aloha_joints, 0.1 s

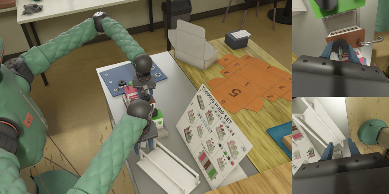R joints 120 61 -108 121 -74 90 -42, 640 -300 201, 0 0 -100, -99 -17 0, 46. L joints 100 37 -92 111 98 -90 -33, 702 63 141, 0 0 -100, -96 30 0, 45. Torso joints 520. Camera 597 -959 1082, 8 73 -68, 99 -16 -6
[1.741, 0.638, -1.611, 1.934, 1.711, -1.578, -0.578, 0.41, 2.087, 1.068, -1.883, 2.106, -1.297, 1.570, -0.738, 0.42, 0.520]

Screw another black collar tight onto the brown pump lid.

[1.722, 0.637, -1.593, 1.934, 1.699, -1.590, -1.049, 0.37, 2.087, 1.068, -1.883, 2.106, -1.298, 1.569, -0.739, 0.42, 0.520]
